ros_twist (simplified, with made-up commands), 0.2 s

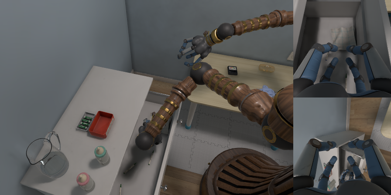R 750 114 324, 46 47 -76, -88 11 -46, 60, tips 0 -40 179, 40 0 179, 0 40 179, -40 0 179. L 509 460 108, 47 -45 -76, -11 -89 45, 46, tips 0 33 179, 33 0 179, 0 -33 179, -32 0 179. Camera -6 758 1209, 54 -27 -80, -47 -88 -2

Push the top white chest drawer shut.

right_twist: {linear: {x: 0.000, y: 0.000, z: 0.000}, angular: {x: 0.00, y: 0.00, z: 0.00}}
right_gripper: {position: 0.061}
right_thumb: {thumb_x: 0.000, thumb_y: 0.000, thumb_z: 0.000}
right_index: {index_x: 0.000, index_y: 0.000, index_z: 0.000}
right_middle: {middle_x: 0.000, middle_y: 0.000, middle_z: 0.000}
right_ring: {ring_x: 0.000, ring_y: 0.000, ring_z: 0.000}
left_twist: {linear: {x: 0.001, y: -0.014, z: 0.217}, angular: {x: 0.32, y: 0.36, z: -0.02}}
left_gripper: {position: 0.046}
left_thumb: {thumb_x: 0.000, thumb_y: 0.000, thumb_z: 0.000}
left_index: {index_x: 0.000, index_y: 0.000, index_z: 0.000}
left_middle: {middle_x: 0.000, middle_y: 0.000, middle_z: 0.000}
left_ring: {ring_x: 0.000, ring_y: 0.000, ring_z: 0.000}
